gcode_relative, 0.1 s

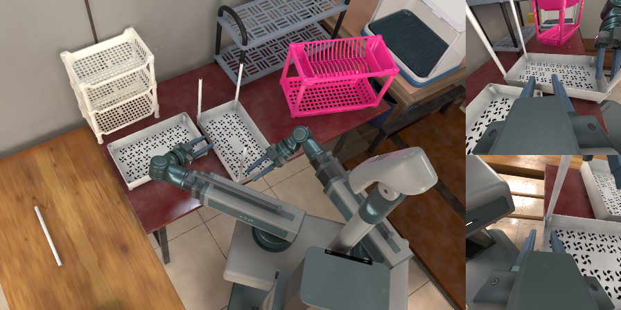R 270 286 812, -50 59 -63, 73 68 6, 30. L 314 481 881, 81 -47 -34, -50 -87 0, 34. Camera -520 301 2214, 52 5 -85, 23 -97 9

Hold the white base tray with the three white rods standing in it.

T1 G91 G1 X-1.3 Y1.2 Z-4.3 A-0.8 B-0.7 C-0.3 S30.2
